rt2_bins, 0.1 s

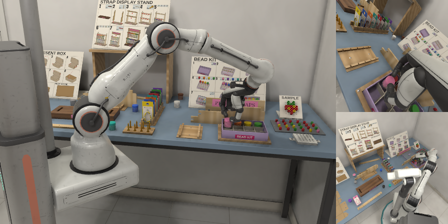R 669 -61 66, -2 6 -100, 23 97 6, 13, tips 24 42 154, 25 89 157, 9 63 92, -14 60 82, -31 58 74. Base. Camera -269 -928 543, 54 77 -34, 82 -57 1

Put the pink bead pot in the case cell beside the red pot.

0 128 128 123 128 128 128 255 128 128 128 128 128 128 128 128 128 128 128 128 128 128 128 128 128 128
